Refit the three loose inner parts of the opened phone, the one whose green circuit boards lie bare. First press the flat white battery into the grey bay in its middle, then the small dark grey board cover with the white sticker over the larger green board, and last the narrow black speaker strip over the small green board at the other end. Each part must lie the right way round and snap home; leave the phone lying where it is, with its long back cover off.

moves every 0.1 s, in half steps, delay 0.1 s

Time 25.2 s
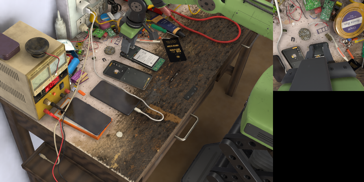C551 R506748501486599509552500585032e563659466

hold
hold
R502498500
R500502500
R498504502
R498506502
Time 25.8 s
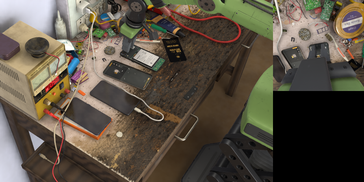C551 R505748501486599509552500585018e563660466

R500504502
R502502500
hold
hold
R506490496500500500540
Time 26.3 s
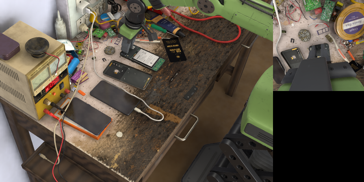C551 R505749502486599509552500585018e563661467

R513478491500500500540
R527472477502500502540
R546472462502502502540
R563480447500504500540
R573490440498504500540
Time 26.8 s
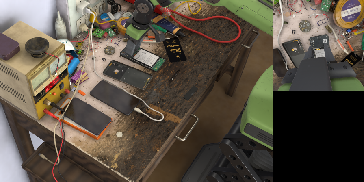C551 R512744496485598510553500585045e563649462

R578496436498504500527
R580498436500504498500e511448452
R580498434500504498500
R580498434
R580498436500504498500
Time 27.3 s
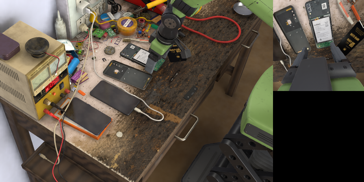C551 R532743478485598510556500583080e567632450

R580498436
R580500434500504500500
R576502436
R565506447498502500500
R550508459498502498500
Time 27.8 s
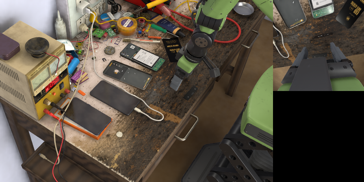C551 R552744460485598511558500581080e571624441

R533508474500502498500
R521506485500502500500
hold
hold
R502498500
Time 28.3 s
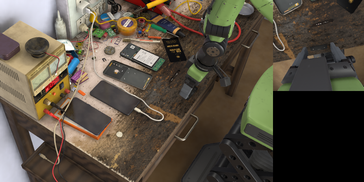C551 R559746455485598511560500580080e570624438

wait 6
R502506500500500500496
R500514502
R498516502500502500500
R500514502
R502510500
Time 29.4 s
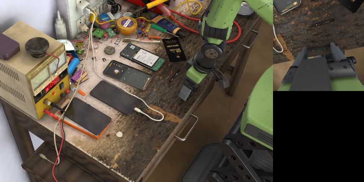C551 R558749455486598511560500580077e568627439

R502504500
hold
hold
R502498500500500500487
hold
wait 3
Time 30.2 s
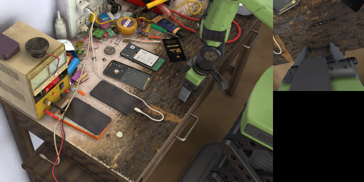C551 R558751455486598511560500580076e567628439

hold
hold
R502498500500500500495
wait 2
R500488504
R495476510500498500500
R483468523500496500500
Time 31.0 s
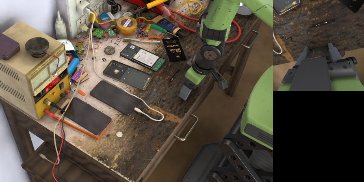C551 R558749456486598511560500580067e567628439

R468468540498496500500
R451478561498494500500
R438488577500494500500
R434496583500494502500
R436502579500494502500
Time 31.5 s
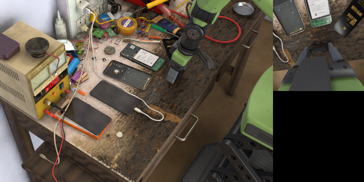C551 R545744471486599509556500583067e571625446

R446506565500494502500
R459510548502496502500
R476508531502496502500
R489504515
R496500508
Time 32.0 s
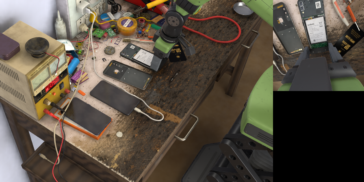C551 R534746484485598509552500585067e568633455

R500500502500500500500
R502498500
hold
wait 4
R498504502
R494510506
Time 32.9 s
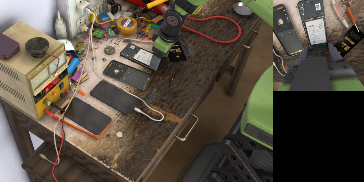C551 R533747485485598509552500585067e568634455

R496510504
R500504502
R502500500
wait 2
R502498500500500500510
R502498500500500500505
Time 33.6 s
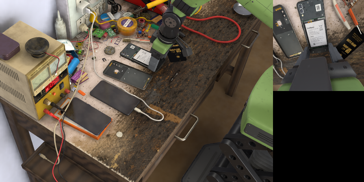C551 R532749486485598509552500585067e567636456

hold
hold
hold
hold
R502494500
